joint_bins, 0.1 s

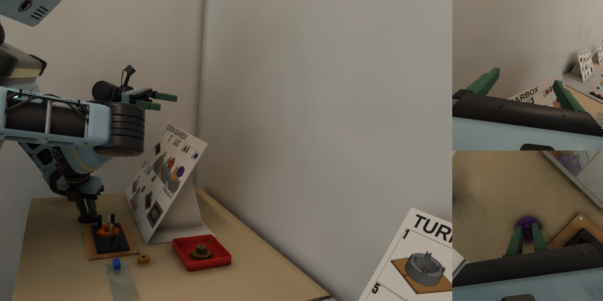R joints 109 -13 -112 104 -124 61 -113, 296 188 25, 19 35 -92, 88 -47 0, 20. L joints 47 18 18 134 59 -75 158, 515 264 348, 84 -53 -6, -54 -82 -18, 110. Torso joints 414. Base. Camera 367 -894 428, 29 94 -19, 96 -28 7

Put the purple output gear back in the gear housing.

130 128 130 129 130 129 128 34 128 128 128 128 128 128 128 255 128 128 128 128
